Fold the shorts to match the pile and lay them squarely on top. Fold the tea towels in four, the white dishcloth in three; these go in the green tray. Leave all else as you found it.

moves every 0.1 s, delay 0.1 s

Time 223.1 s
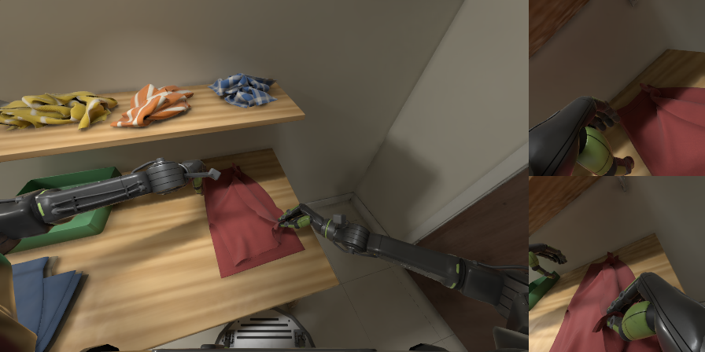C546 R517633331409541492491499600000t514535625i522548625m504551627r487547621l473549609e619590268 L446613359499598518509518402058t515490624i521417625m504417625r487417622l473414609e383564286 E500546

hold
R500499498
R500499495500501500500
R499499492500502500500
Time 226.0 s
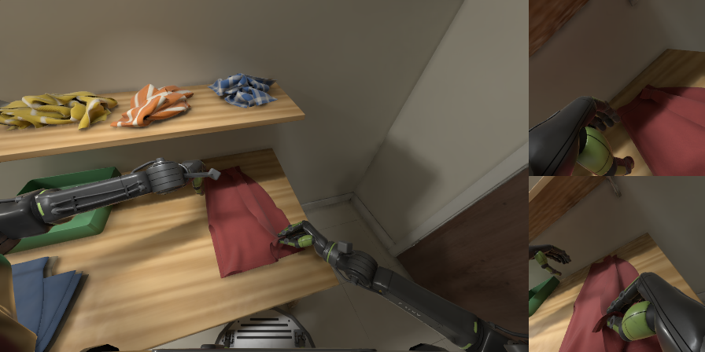C546 R516632318406533501501500600000t514535625i522549625m504551627r487547621l473549609e616602245 L446613359499598518509518402058t515490624i521417625m504417625r487417622l473414609e383564286 E500546

R502496500500499511500
R502496500500499511500e505491514
R501495500500499512500
R501495500500498513500
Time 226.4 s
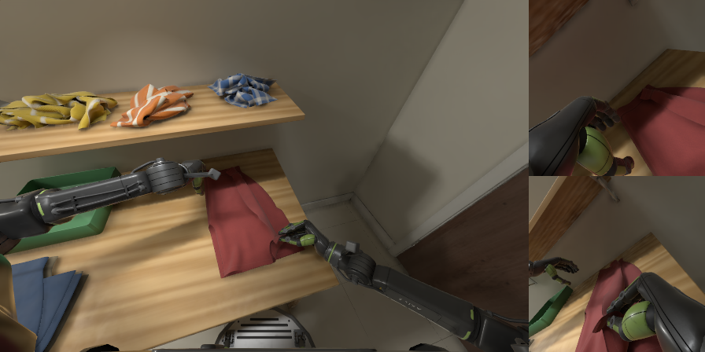C546 R516630318401517500500500600000t514535625i522549625m504551627r487547621l473549609e618599250 L446613359499598518509518402058t515490624i521417625m504417625r487417622l473414609e383564286 E500546

R501495499500498513500
R501495500500498513500
R501495500500498513500
R501495500500499512500
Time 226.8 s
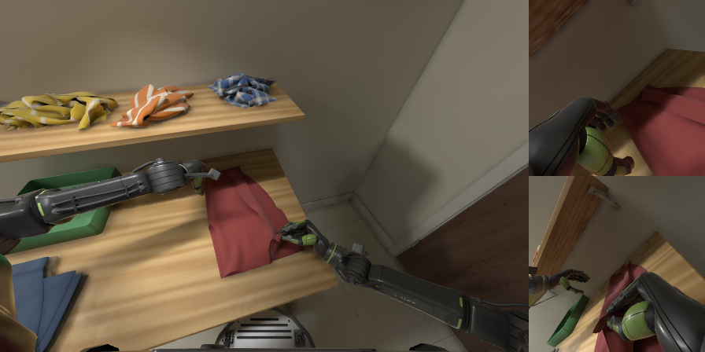C546 R517628318400497497497499600000t513535625i522549625m504551627r487547621l473549609e617599255 L446614359499598518509518402058t515490624i521417625m504417625r487417622l473414609e383564286 E500546

R500495500500499511500
R500496500499499510500
R500496500500499510500
R500496499500499509500
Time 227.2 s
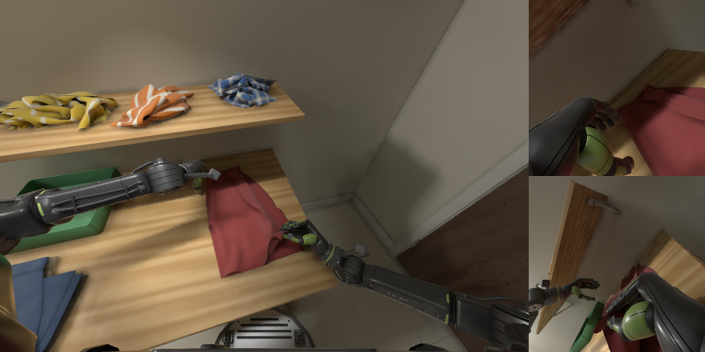C546 R517625319402480496496500600000t513535625i522548625m504550627r487547621l473549609e614602257 L446614359499598518509518402058t515490624i521417625m504417625r487417622l473414609e383564286 E500546

R500497499500499505500
hold
hold
hold
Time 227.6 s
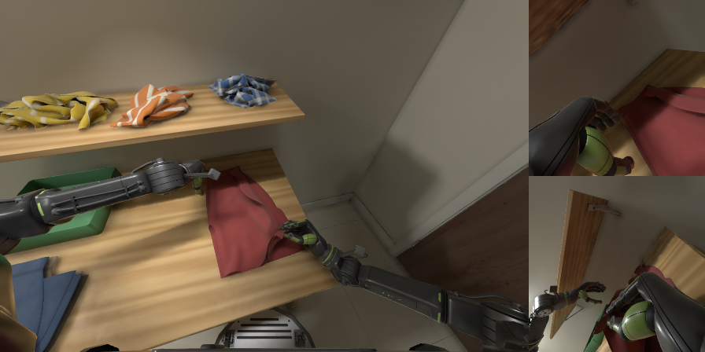C546 R517624319404474495495499600000t513535625i522548625m504550627r487547621l473549609e613602257 L446614359499598518509518402058t515490624i521417625m504417625r487417622l473414609e383564286 E500546

hold
hold
hold
hold
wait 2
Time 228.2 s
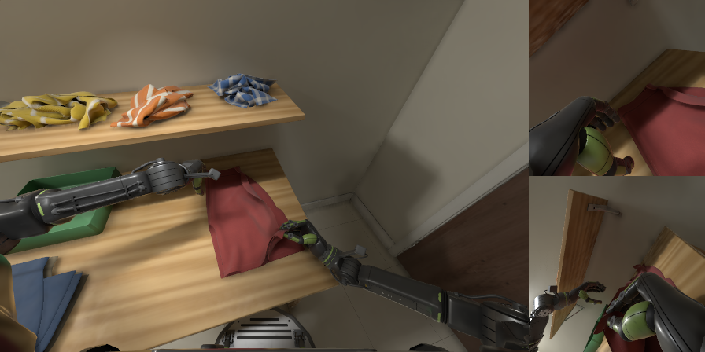C546 R517624319404474495495499600000t513535625i522548625m504550627r487547621l473549609e613602257 L446614359499598518509518402058t515490624i521417625m504417625r487417622l473414609e383564286 E500546

hold
hold
hold
R502499500t506538481
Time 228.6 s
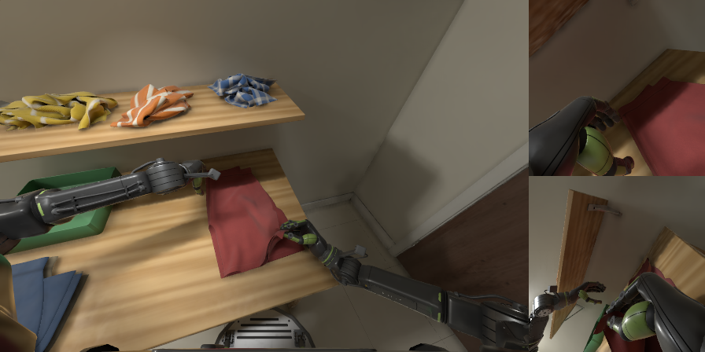C546 R517624319404474495495499600000t513535625i522548625m504550627r487547621l473549609e613602257 L446614359499598518509518402058t515490624i521417625m504417625r487417622l473414609e383564286 E500546

R503499500t505528488i498488495m500494496r499506502l498506502
R503499500t502501498i500512501m499515499r499518502l496519503
R503499500t502478500i500532501m500533501r499533501l499533501
R504499500t501470500i500535500m500533500r500532499
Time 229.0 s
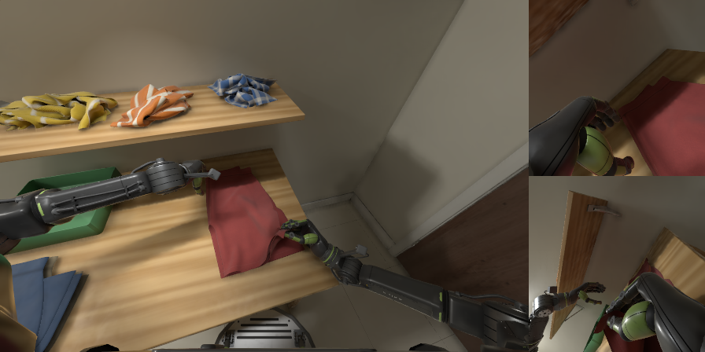C546 R518624319404474495495499600004t514537623i522554626m503558626r486559623l470561612e614602258 L446614359499598518509518402058t515490624i521417625m504417625r487417622l473414609e383564286 E500546

R504500500t500471500i498523498m501520498r501519498l502516498
R503500500t500487499i499511498m500508497r501509498l502508498
R503499500t500497500m500502499l501506498
Ri500502500
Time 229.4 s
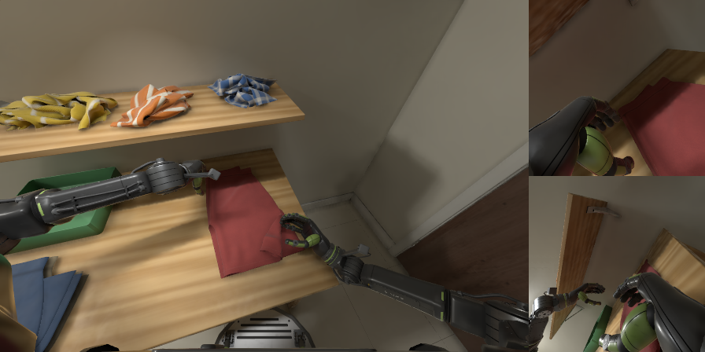C546 R519625320404474495495499600062t515507624i521584625m504585625r487585622l472585610e615601258 L446614359499598518509518402058t515490624i521417625m504417625r487417622l473414609e383564286 E500546

hold
hold
hold
hold
R514496502500500496500
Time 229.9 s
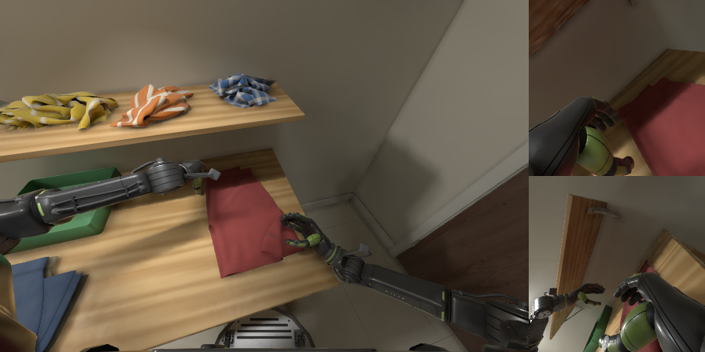C546 R520624320404474495495499600063t515508624i521585625m504586625r487586621l472588609e615601258 L446614359499598518509518402058t515490624i521417625m504417625r487417622l473414609e383564286 E500546

R527494505500500492500
R530493506501500490500
R525493505501500489500 L501499499
R516493503501500489500
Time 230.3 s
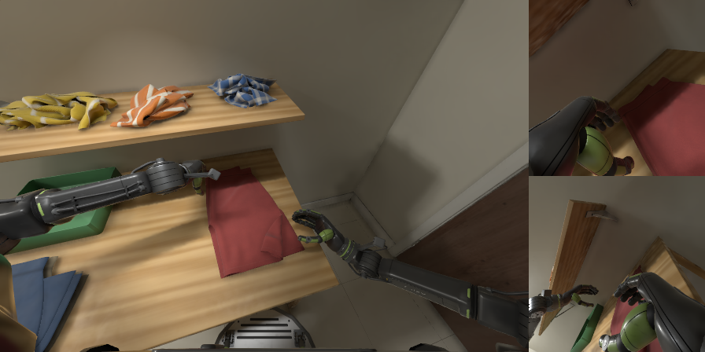C546 R531623322401488495495499600063t515508624i521585625m504586625r487586621l472588609e623590257 L446614359499598518509518402058t515490624i521417625m504417625r487417622l473414609e383564286 E500546

R507492501501500489500
R502492501501499488500
R501491502502499487500
R501492503502499487500
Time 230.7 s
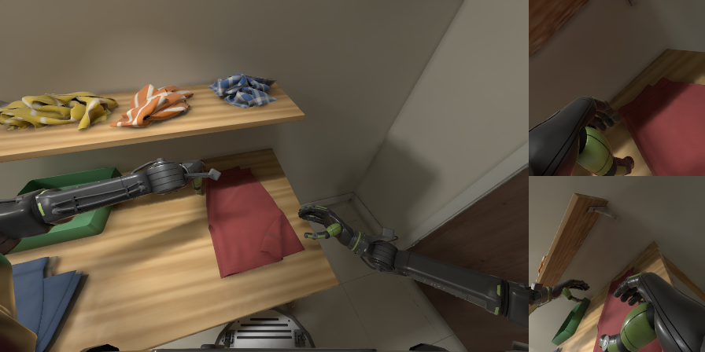C546 R533620323400507494493499600063t515508624i521585625m504586625r487586621l472588609e627582256 L446614359499598518509518402058t515490624i521417625m504417625r487417622l473414609e383564286 E500546

R501491503501499486500
R500491504501499486500e506480506
R499491505502499485500e505478510
R498491506502498485500e504478511
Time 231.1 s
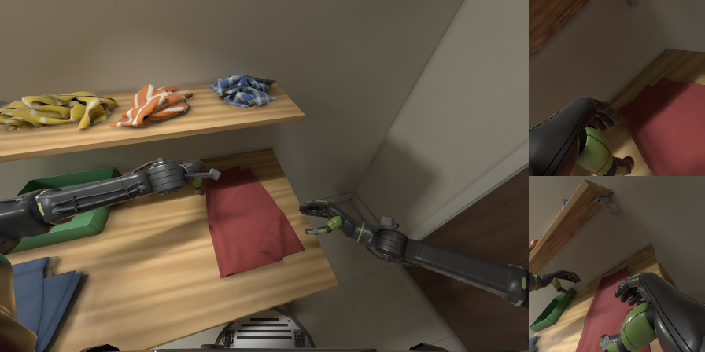C546 R534617326404529493492498600063t515508624i521585625m504586625r487586621l472588609e629573258 L446613359499598518509518402058t515490624i521417625m504417625r487417622l473414609e383564286 E500546

R498491506501498486500e502478513
R498491507501499486500e500478515
R497491508502499485500e499476516
R497491509502499486500
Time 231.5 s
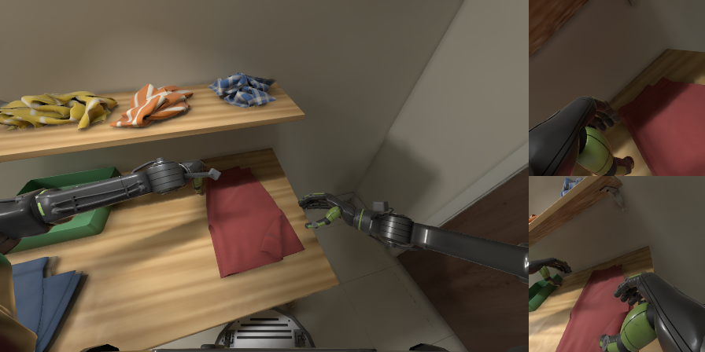C546 R533615329413549491489499599063t515508624i521585625m504586625r487586621l472588609e630563264 L446613359498598518509518402058t515490624i521417625m504417625r487417622l473414609e383564286 E500546

R497492510502499487500
R497493509502499487500e494475519
R497493509502499488500e494480517
R497493508501499489500e493482516 Le500501500
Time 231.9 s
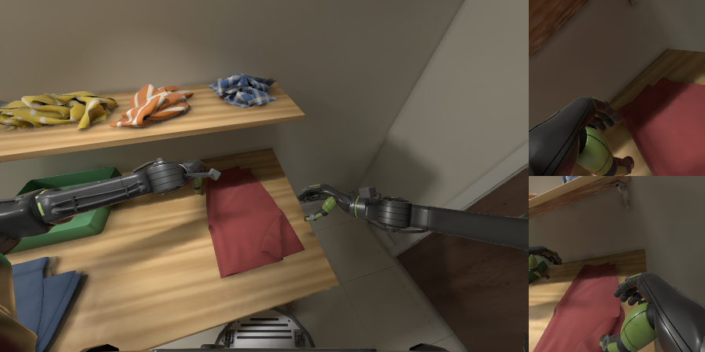C546 R533613334424564492488498599063t515508624i521585625m504586625r487586621l472588609e628552273 L446613359499598518509518402058t515490624i521417625m504417625r487417622l473414609e383564286 E500546

R497493508501499489500e493483514
R496494508501499489500e492488514
R496495508501499490500e492492513
Re496494507
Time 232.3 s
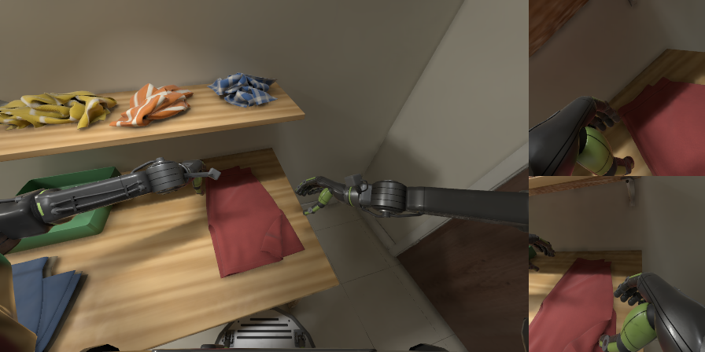C546 R532610338435576491486500599063t515508624i521585625m504586625r487586621l472588609e625546278 L446613359499598518509518402058t515490624i521417625m504417625r487417622l473414609e383564286 E500546

R499498501
hold
R500499499
R499499500501500499500t500495500i500506501m500506500r500506500l500505499 Lt500506500i500494500m500494500r500494500l500495500
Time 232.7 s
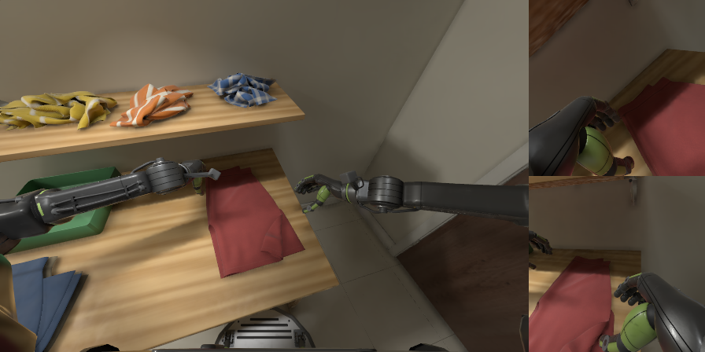C546 R531611338436576491486500599063t515508624i521585625m504586625r487586621l472588609e624546279 L446613359499598518509518402058t515490624i521417625m504417625r487417622l473414609e383564286 E500546

R492499506502499496500t500488500i500512501m500512500r500512500l500510497 L503499496499499499500t500514500i500486500m500486500r500485500l500488497
R485499512502498492500t500489500i500511500 L505500492498499498500m500487500
R482500515503497490500 L506503491498498497500l500494497
R482502515503497490500 L507504491498498496500
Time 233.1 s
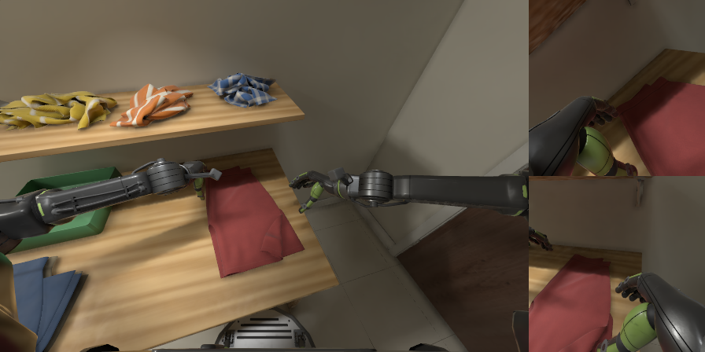C546 R527611343444583492483498599086t515496625i521597625m504597625r487597621l472596607e619544287 L448614357501599516512515402084t515503624i521403625m504403625r487402622l473403606e383565286 E500546

R482504515504496489500 L508505490497498496500
R481505515504496489500 L508507490497498496500
R480507515504496488500 L508509491497498496500
R481510514504496487500 L508511491497497496500
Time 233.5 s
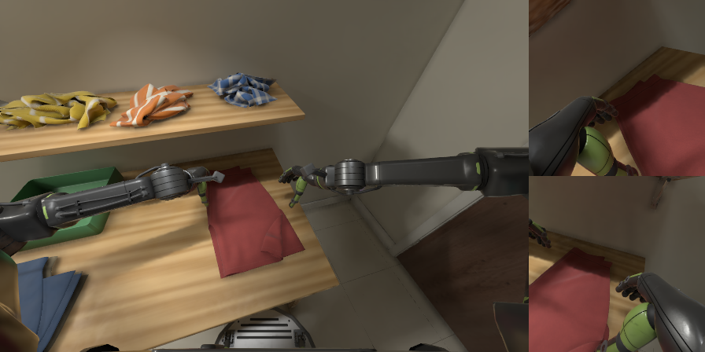C546 R519615350460591493476497597087t515496624i521598625m504597625r487598621l472596606e607540299 L452618353507599511515510402086t515504624i521403625m504403625r487402622l473405607e384567287 E500546

R482512512505496487500 L508513491497497496500
R482514510505496487500 L508514492498497495500
R483515509504496488500 L507515493498498496500
R485516507503497490500 L507516493498498497500
